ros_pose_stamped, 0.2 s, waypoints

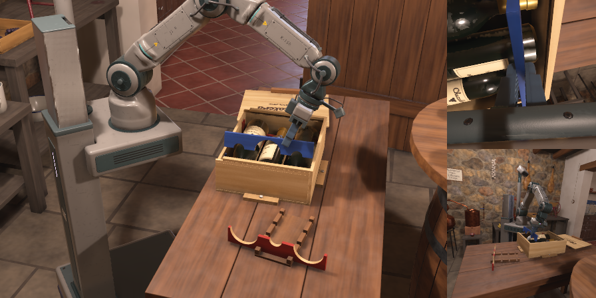R 348 -433 163, -38 15 -91, -69 -70 17, 8. Base. Camera -449 -1513 913, 42 76 -50, 88 -48 0
pose: {position: {x: 0.3484, y: -0.4331, z: 0.1627}, orientation: {x: 0.899, y: -0.385, z: -0.208, w: 0.004}}
gripper: {position: 0.0077}
base: {forward: 0.0000, left: 0.0000, turn_left: 0.000}

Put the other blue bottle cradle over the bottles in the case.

pose: {position: {x: 0.3474, y: -0.4311, z: 0.1558}, orientation: {x: 0.899, y: -0.384, z: -0.208, w: 0.004}}
gripper: {position: 0.0000}
base: {forward: 0.0003, left: 0.0000, turn_left: 0.001}
